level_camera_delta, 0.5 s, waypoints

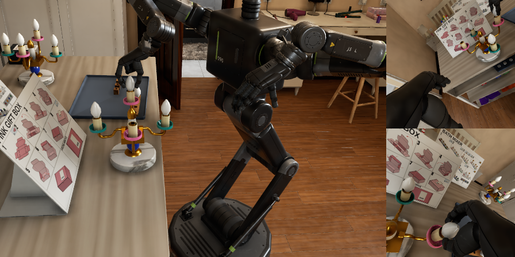R -190 553 1176, 0 100 -4, -98 1 19, 27, tips 13 26 124, 25 68 125, 6 69 125, -10 43 56, -22 42 51. L 196 469 900, -1 100 0, 97 1 23, 96, tips 15 12 123, 21 -106 124, 4 -106 125, -13 -107 122, -28 -104 102. Base. Camera 1652, 3 52 85, 100 -5 0

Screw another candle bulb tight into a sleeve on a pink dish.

R500500500500500500525t501488500i499514500m500512500r500497505l500499504 L500500500500500500500 B500500500
